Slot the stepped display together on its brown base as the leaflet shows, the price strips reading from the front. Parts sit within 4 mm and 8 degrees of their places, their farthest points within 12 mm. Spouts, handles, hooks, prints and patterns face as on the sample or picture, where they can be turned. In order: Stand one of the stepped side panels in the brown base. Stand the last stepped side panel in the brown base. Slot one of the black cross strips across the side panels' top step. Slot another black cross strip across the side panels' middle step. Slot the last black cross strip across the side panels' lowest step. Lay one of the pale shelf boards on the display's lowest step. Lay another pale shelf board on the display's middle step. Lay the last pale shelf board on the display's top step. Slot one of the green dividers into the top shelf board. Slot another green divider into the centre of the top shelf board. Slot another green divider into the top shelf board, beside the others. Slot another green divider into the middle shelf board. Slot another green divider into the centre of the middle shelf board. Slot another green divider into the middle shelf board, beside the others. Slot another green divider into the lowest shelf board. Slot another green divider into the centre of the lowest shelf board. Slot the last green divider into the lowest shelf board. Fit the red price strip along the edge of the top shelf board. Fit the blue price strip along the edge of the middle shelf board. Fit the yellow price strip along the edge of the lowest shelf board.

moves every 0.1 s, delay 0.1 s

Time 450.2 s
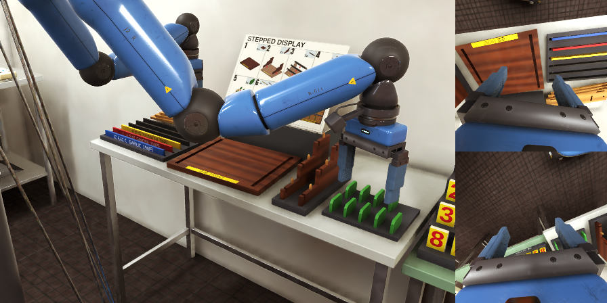C523 R563594429500600500445500583094e487561438 L471601606500600500445500583094e410566560

hold
B502502500
B506507499
B511514498
B516521497
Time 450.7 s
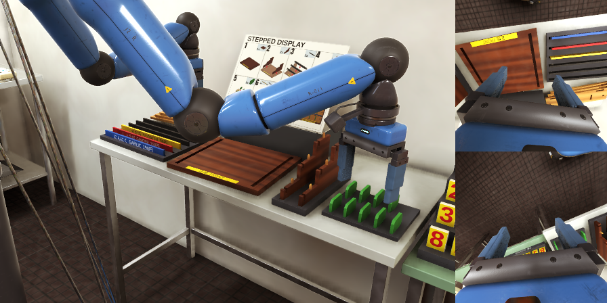C523 R563594432500600500445500583094e487561441 L471600608500600501445500583094e410566564

B521527496
B526532495
B529536495
B530538495
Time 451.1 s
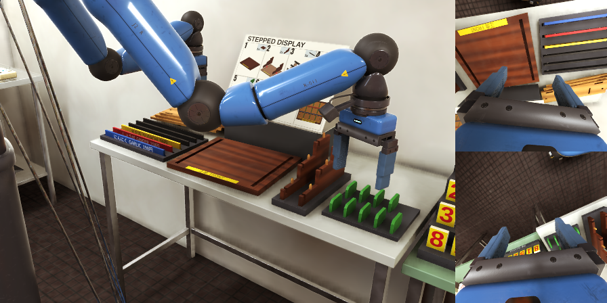C523 R564594448500600500446500584094e488561457 L475601626500600500446500584094e413566581

R500500500 B531538494
B531538494
B530537494
B528535495
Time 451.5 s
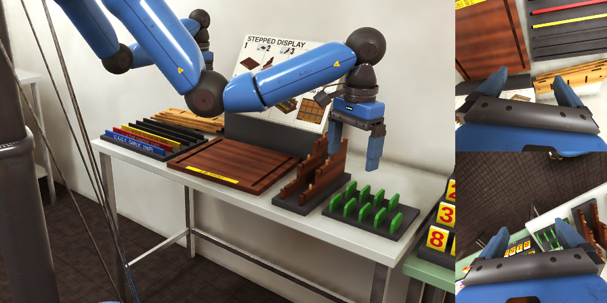C523 R565594467500600500447500585094e490561478 L480601646500600500447500585094e417566602

B525531496
B521527497
L499498498 B516521497
B511514497
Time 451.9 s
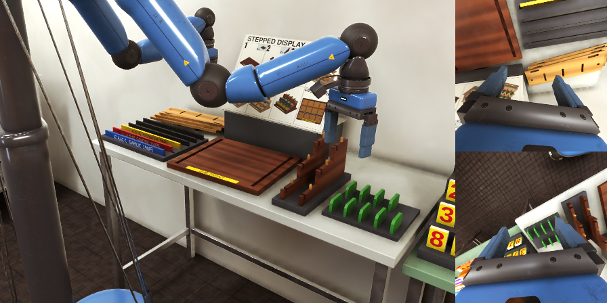C523 R566594480500600499448501586094e491561490 L483602660500600500448500586094e419566615

B506507498
hold
hold
hold
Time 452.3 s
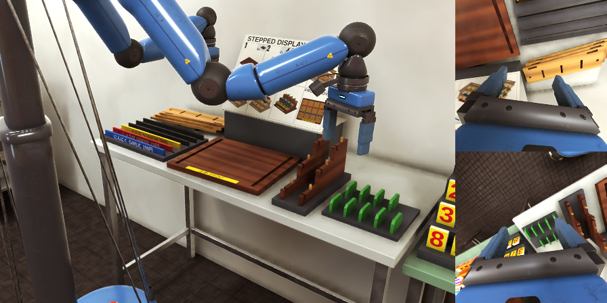C523 R567594482500600500449500586094e491561494 L484601662500600500449500586094e420566620

hold
hold
hold
hold
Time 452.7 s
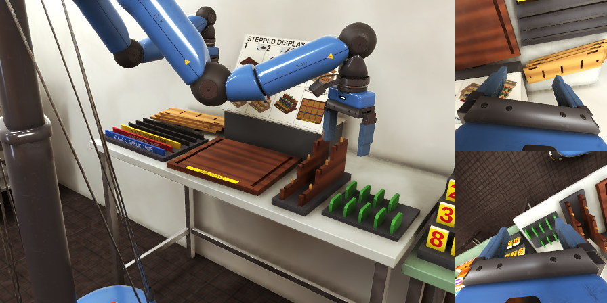C523 R566594482500600500449500586094e491561494 L484601662500600500449500586094e420566619

hold
hold
R499503507500499500460 L496502500500503500460
R499507519500498500460 L493505503500507500460
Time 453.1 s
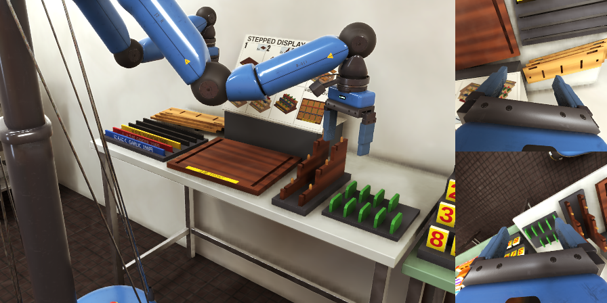C523 R567594482500600500449500586094e491561494 L483601662500600500449500586094e420566620

R499512532500496500460 L489510506500511500460
R498516542500494500500 L485513507500514500460
R498518548500494500500 L482515507500516500460
R498518549500494500460 L482514508500518500469
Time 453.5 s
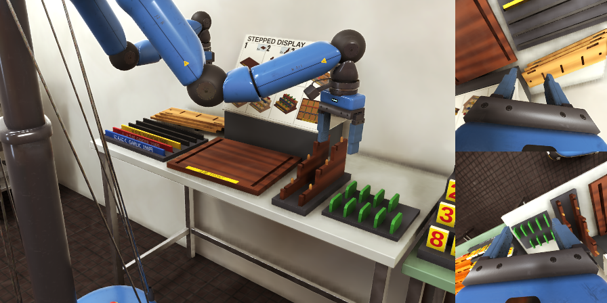C523 R565601500500600499442500581069e488563502 L477607665500600500469500595042e415569618

R499519548501493500464 L482514507500518500500
R499519548501493500500 L482514507500517500500
R498520549500494500500 L481515506500518500500
R498519549500494500500 L482515507501518500500
